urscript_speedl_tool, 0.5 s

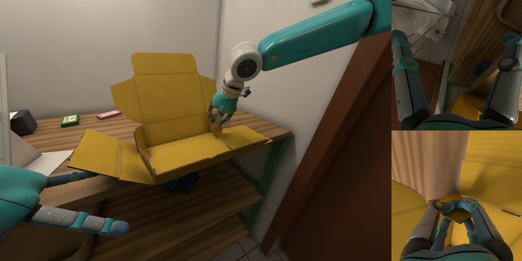R 73 191 435, -20 89 40, -24 36 -90, 4, tips 0 -7 122, 6 0 123, 0 11 123, -8 0 123. L -184 211 89, 17 97 17, -99 17 1, 126, tips 0 91 111, 96 0 109, 0 -96 109, -96 0 109. Base. Head -16 28. Camera 1101, 0 47 88, 100 0 0

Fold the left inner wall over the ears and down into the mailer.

speedl(in_tool([0.001, 0.001, 0.000, 0.00, 0.00, 0.00]), a=5) # right
rq_move(255) # right
set_thumb([0.000, 0.000, 0.000]) # right
set_index([0.000, 0.001, 0.002]) # right
set_middle([0.000, 0.000, 0.000]) # right
set_ring([-0.001, 0.002, 0.000]) # right
speedl(in_tool([-0.093, -0.062, 0.021, -0.21, -0.78, -0.03]), a=5) # left
rq_move(0) # left
set_thumb([0.000, -0.030, 0.017]) # left
set_index([-0.036, 0.000, 0.032]) # left
set_middle([0.000, 0.036, 0.032]) # left
set_ring([0.037, 0.000, 0.033]) # left
set_base([0.000, 0.000, 0.000])
set_head([0.00, 0.00])
